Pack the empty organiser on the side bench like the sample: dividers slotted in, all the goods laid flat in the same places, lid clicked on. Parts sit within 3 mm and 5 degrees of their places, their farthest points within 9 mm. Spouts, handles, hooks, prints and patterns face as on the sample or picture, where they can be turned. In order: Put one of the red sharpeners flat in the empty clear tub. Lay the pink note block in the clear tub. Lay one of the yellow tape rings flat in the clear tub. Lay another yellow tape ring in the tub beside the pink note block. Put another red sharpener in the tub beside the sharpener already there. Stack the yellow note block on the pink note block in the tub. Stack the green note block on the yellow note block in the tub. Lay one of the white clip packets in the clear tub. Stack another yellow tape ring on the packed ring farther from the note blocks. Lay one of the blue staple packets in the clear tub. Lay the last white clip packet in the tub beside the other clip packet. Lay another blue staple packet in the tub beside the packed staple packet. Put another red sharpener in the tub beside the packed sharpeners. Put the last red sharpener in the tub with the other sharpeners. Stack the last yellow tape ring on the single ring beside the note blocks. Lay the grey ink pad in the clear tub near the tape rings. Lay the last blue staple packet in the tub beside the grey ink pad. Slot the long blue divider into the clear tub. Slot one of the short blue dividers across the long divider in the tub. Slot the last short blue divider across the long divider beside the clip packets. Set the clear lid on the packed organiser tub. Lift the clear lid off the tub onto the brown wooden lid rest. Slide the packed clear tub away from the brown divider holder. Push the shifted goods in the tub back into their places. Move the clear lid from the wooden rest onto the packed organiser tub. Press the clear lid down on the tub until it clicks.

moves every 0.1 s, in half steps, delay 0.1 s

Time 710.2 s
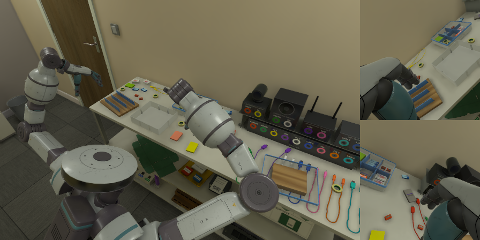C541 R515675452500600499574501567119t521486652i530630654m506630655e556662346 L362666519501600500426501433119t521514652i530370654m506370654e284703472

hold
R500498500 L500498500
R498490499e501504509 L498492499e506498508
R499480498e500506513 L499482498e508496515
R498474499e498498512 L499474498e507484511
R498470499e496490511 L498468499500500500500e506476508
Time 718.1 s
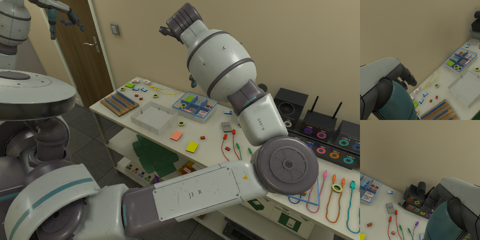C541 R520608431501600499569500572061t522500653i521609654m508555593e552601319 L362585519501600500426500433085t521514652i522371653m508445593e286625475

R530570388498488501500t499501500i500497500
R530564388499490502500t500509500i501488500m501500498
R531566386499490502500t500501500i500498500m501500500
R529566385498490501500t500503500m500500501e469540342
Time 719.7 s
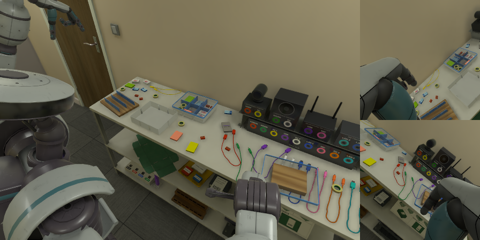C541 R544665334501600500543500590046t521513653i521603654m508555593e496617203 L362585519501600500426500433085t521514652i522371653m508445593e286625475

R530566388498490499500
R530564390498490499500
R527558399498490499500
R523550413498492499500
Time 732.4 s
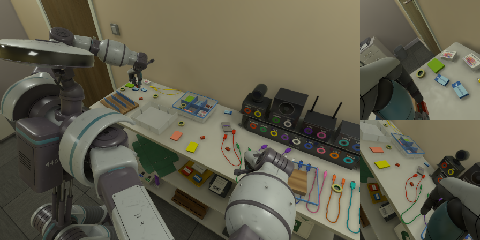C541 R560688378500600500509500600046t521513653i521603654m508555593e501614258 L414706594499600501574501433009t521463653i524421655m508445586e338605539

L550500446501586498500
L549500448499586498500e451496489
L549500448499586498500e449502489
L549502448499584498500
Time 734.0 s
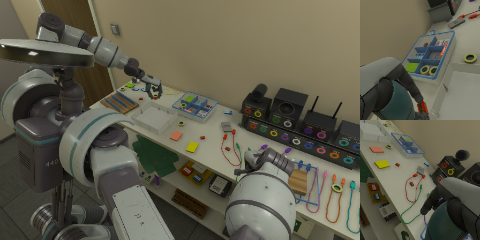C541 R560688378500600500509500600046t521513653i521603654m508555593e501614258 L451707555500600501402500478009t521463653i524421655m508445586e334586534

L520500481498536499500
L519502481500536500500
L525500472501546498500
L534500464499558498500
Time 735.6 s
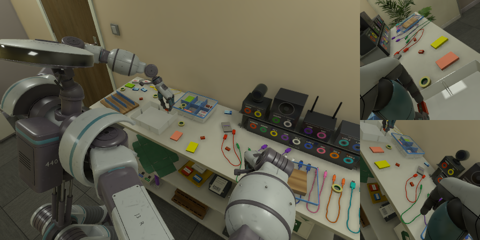C541 R560688378501600500509500600046t521513653i521603654m508555593e501614258 L471716534501600500416500554009t521463653i524421655m508445586e348618542

L501544502500498500500
L501548502500498500500
L501546502
L500540500
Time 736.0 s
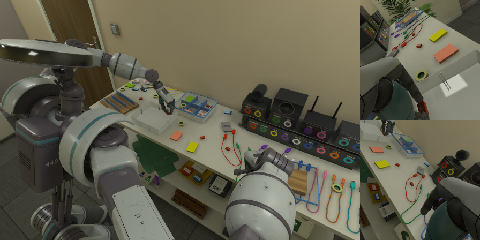C541 R560688378501600500509500600046t521513653i521603654m508555593e501614258 L471726535501600501415500553009t521463653i524421655m508445586e349622542

L500526500
L500514500
hold
L500502500
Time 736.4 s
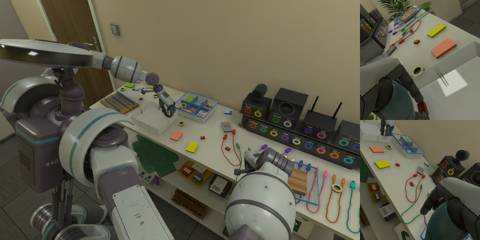C541 R560688378501600500509500600046t521513653i521603654m508555593e501614258 L471731535501600501415500553009t521463653i524421655m508445586e351625542

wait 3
L499500502t501497499i500503499
Lt500499500i500501500
Lt500501500i500499500
hold
Lt500501500i500499500
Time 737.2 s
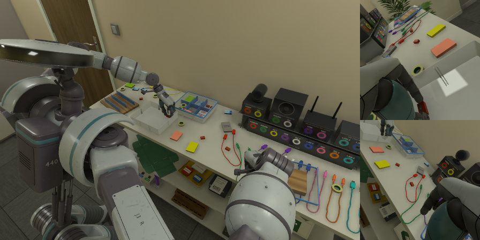C541 R560688378501600500509500600046t521513653i521603654m508555593e501614258 L471731535501600501415500553011t521464653i524419655m508445586e351625542

Lt500501500i500499500
Lt500503500i500497500
hold
Lm500500502
Li499499500m500500503
hold
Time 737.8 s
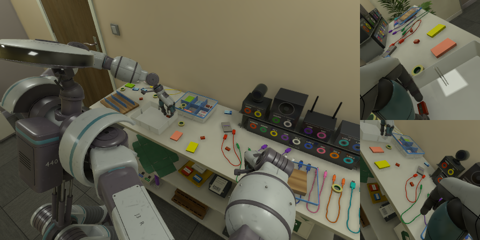C541 R560688378501600500509500600046t521513653i521603654m508555593e501614258 L471731535501600501415500553016t521467653i524417655m508445587e351625542

Lm500500503
Lm500500503
hold
Lm500500502
L500498500m500500502
L500490500
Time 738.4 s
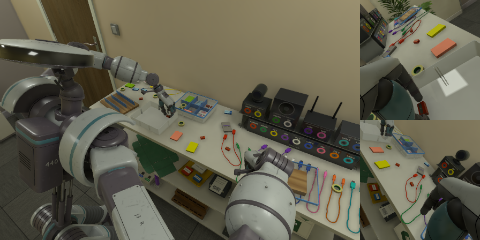C541 R560688378501600500509500600046t521513653i521603654m508555593e501614258 L471731535501600501415500553016t521467653i523416655m509446591e351625542

L500480500
L501462498
L502448492
L506442479
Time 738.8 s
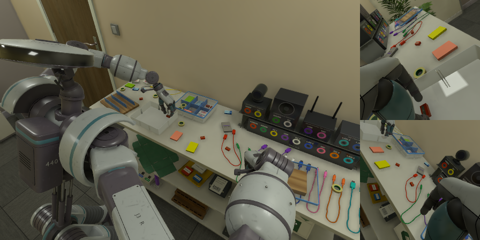C541 R560688378500600500509500600046t521513653i521603654m508555593e501614258 L471726535501600501415500553016t521467653i523416655m509446593e350623542

L510450461t500501500i500499500
L517462438t500502500
L523476419500498500500
L528490402
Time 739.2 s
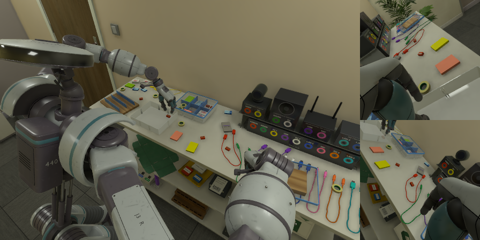C541 R560688378501600500509500600046t521513653i521603654m508555593e501614258 L474715527501600501415500553017t521468653i523416655m509446593e350615542

L531498392500498500500
L529504392e567460491
L527508398498498499500e544506499
L524518409e523562507
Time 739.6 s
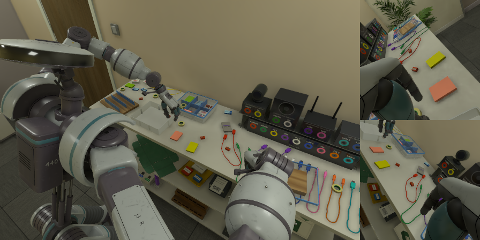C541 R560688378501600500509500600046t521513653i521603654m508555593e501614258 L480714505501600502414500551018t521469653i523415655m509446593e362605540

L520524427e510590509
L515524452e505580506
L509520471e501560502
L505512485e498532501
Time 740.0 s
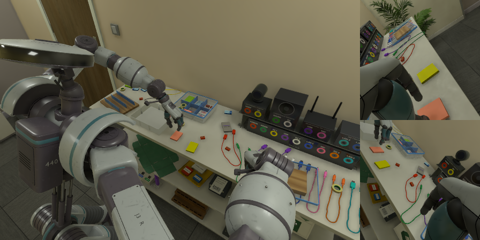C541 R560688378501600500509500600046t521513653i521603654m508555593e501614258 L485719489501600501414500551018t521469653i523415655m509446593e366619542

Le498512501
L500498500
hold
hold
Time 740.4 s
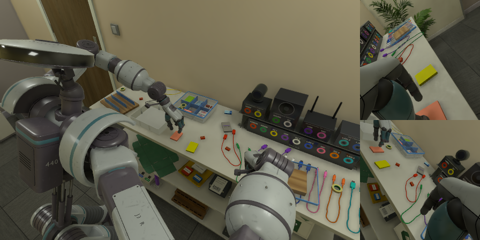C541 R560688378500600500509500600046t521513653i521603654m508555593e501614258 L485721487501600501414500551018t521469653i523415655m509446593e366623542

hold
L500512500e500512500
L502524501500498500500e500526500
L502534501e498538499
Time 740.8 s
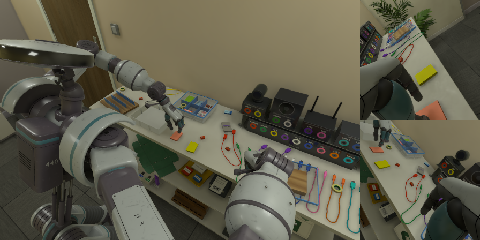C541 R560688378501600500509500600046t521513653i521603654m508555593e501614258 L485721487501600501414501551018t521469653i523415655m509446593e366624542

L501536502e501534498
L499528502e500520500
L498514501
hold
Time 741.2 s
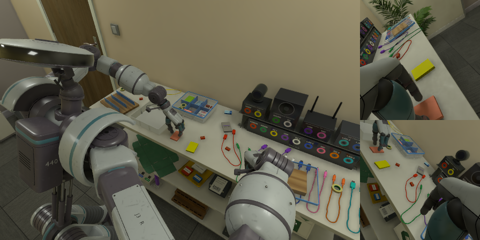C541 R560688378501600500509500600046t521513653i521603654m508555593e501614258 L485728487501600501414501550018t521469653i523415655m509446593e366630542

hold
hold
hold
hold
R500508500e505466510 L500498500
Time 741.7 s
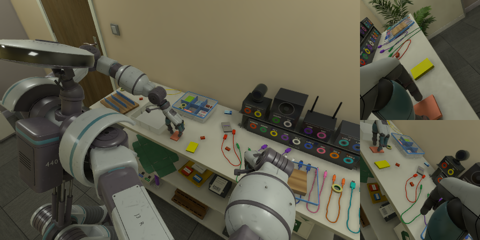C541 R560688378501600500509500600046t521513653i521603654m508555593e501614258 L485729487501600501414501550018t521469653i523415655m509446593e366631542

R500518500e505444516 L500496500e497508503
R498528499e504450520 Le496514507
R499530502500500500500e502472520 L499500502e495520509
R502528501e501486517 L501498502e495518509
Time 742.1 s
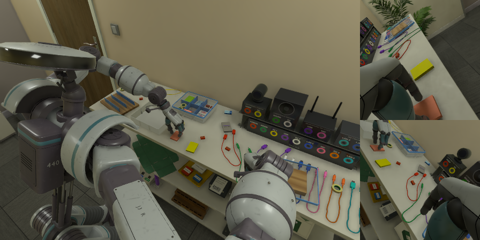C541 R560691378500600500509500600046t521513653i521603654m508555593e502606261 L485729487501600500414501550018t521469653i523415655m509446593e365632542

R502522501e498494512 L500500500e496516505
R501514498e498496508 L501500498e497510503
R500506500e499494504 Le499506502
R500500500e499494502
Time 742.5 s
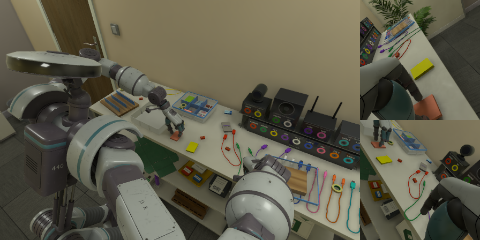C541 R560696378500600500509500600046t521513653i521603654m508555593e502603264 L485729487501600501413501550018t521469653i523415655m509446593e364636544

hold
L500502500
hold
hold
L500502500
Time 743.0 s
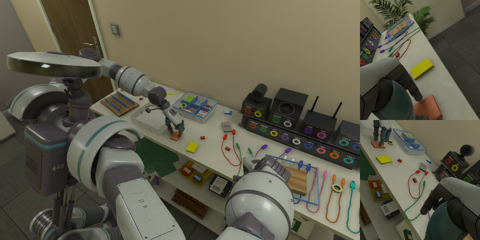C541 R560696378500600500509500600046t521513653i521603654m508555593e502603264 L485729487501600501413501550018t521469653i523415655m509446593e365636544

L500504500
L502508501
L502512501
L500510500
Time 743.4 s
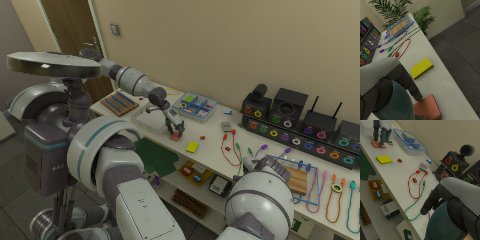C541 R560696378500600500509500600046t521513653i521603654m508555593e502603264 L485730487501600501414501550018t521469653i523415655m509446593e365636544

L500506500
L500504500i499499500
Lt500498500i500503500
Lt500495500i500506500
Li501506500
Lt500495500i501507500
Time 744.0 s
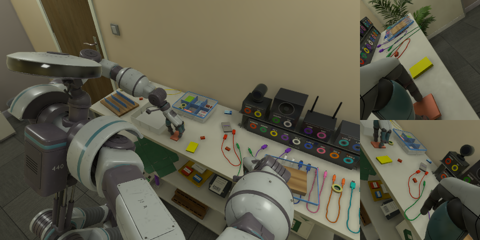C541 R560696378500600500509500600046t521513653i521603654m508555593e502603264 L485731487501600501414501550017t521468653i523417655m509446593e365637544

Lt501495500
Lt501500500i500503499
Lt501496499i501506498m500500499
Lt501493498i502510497m500500496
Lt501490498i502512497
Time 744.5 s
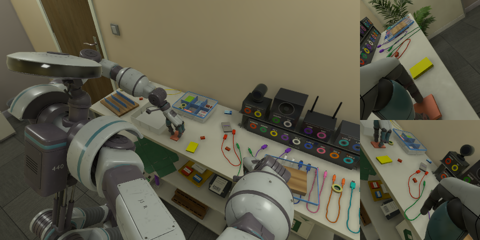C541 R560696378500600500509500600046t521513653i521603654m508555593e502603264 L486730487502600501414501550012t521465653i523420655m509445592e365637544

Lm500500496
Lm500500496
Lm500500496
hold
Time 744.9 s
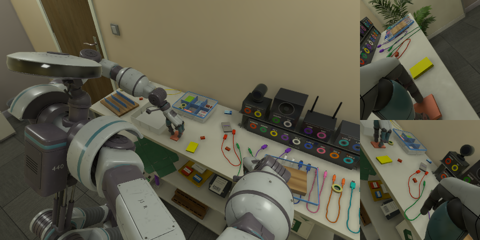C541 R560696378500600500509500600046t521513653i521603654m508555593e502603264 L486730487501600501413501550012t521465654i523420655m509445587e365637544

Lm500500496
L500504500
L500500500m500500496
L500492500
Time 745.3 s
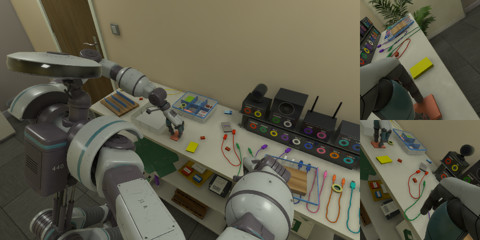C541 R560696378500600500509500600046t521513653i521603654m508555593e502603264 L486730487501600501413501550012t521465654i523420655m509445583e365637544

L500480500t501490497m500499497
L499458502
L497442503e483472501
L490436514e470472501
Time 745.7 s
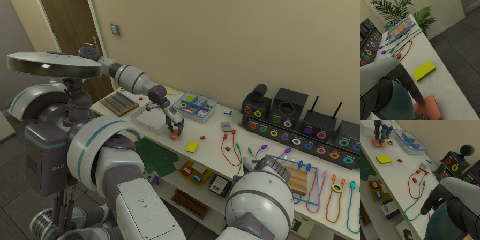C541 R560696378500600500509500600046t521513653i521603654m508555593e502603264 L485724488501600501413501550013t521466653i524421655m509444579e365634544

L479442529500502500500e460476500
L464458550e446468500
L452470569500502500500e432464498
L438486586500504500500e418486496
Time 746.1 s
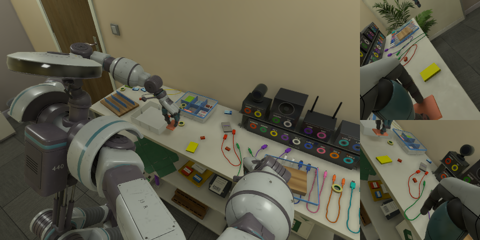C541 R560697378500600500509500600046t521513653i521603654m508555593e502603264 L480713495502600501414501551013t521466653i524421655m509444579e356627544

L433496596499504502500e421486492
L430502600499504502500e426484490
L429498602e431484487
L427502601499504502500e431494487
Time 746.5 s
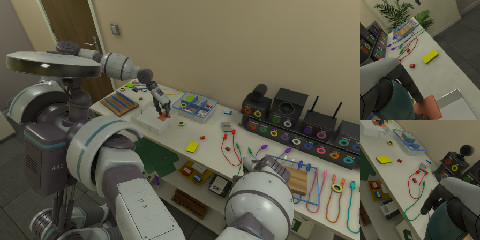C541 R560696378500600500509500600046t521513653i521603654m508555593e502603264 L465712516502600501415501553013t521466653i524421655m509444579e339624542

L429500602e441490486
L430502600499504502500
L435500595
L445518575501502502500
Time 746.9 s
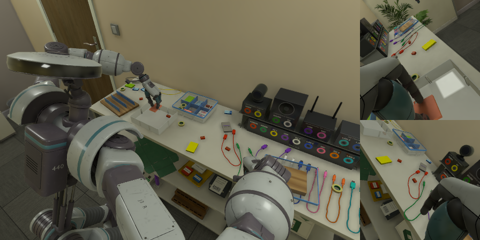C541 R560696378500600500509500600046t521513653i521603654m508555593e502603264 L449712538502600500417501555013t521466653i524421655m509444579e324623539

L465518554e487502496
L484514526501502502500e498498499
L498504508e502496501
Le502498501
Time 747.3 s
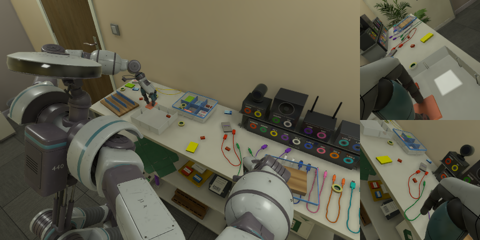C541 R560697378500600500509500600046t521513653i521603654m508555593e502603264 L442715547501600501417501556013t521466653i524421655m509444579e319625538

hold
L500502500
L500516500
L500528500500498500500
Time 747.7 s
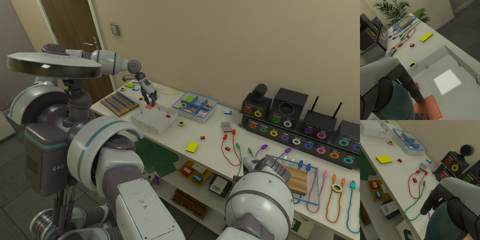C541 R560696378500600500509500600046t521513653i521603654m508555593e502603264 L443715547501600501417500556013t521466653i524421655m509444579e320625538

L501540498e511500504
L501546498500498500500e517494505
Re500500500 L502544501e517500505
R500500500 L499540498e513510504
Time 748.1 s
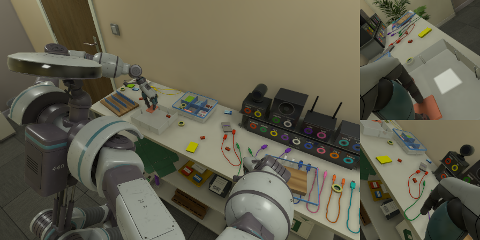C541 R560697378500600500509500600046t521513653i521603654m508555593e502603264 L443724547500600501417500555013t521466653i524421655m509444579e322625539

L502520501e506506502
L498518499e504508501
Le502502501
L500498500
